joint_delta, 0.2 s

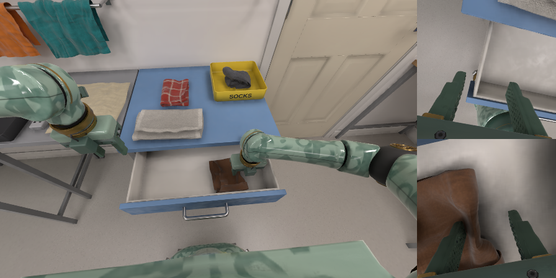R joints 60 40 -84 110 79 -96 99, 410 -158 701, 6 1 -100, 3 -100 -1, 53. L joints 117 58 -111 131 114 -92 100, 410 232 915, 8 -1 -100, 1 -100 1, 50. Torso joints 258. Base. Head -5 55. Camera 172 -6 1282, 57 -5 -82, -9 -100 0

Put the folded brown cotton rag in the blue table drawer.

R518506502524527475521500 B500500500
